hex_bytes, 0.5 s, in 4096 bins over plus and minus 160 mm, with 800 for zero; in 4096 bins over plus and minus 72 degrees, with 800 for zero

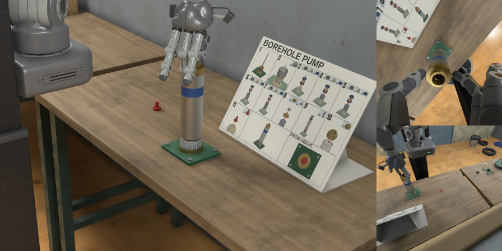R 23 552 1490, 0 100 0, -38 0 -93, 64, tips 0 -45 176, 30 117 164, 0 43 178, -30 121 161. Base. Camera 806, 1 44 90, 100 -2 0

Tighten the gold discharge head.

80D7F57F88077F720A93880080080080082F7CF8008008008008167EC800800800
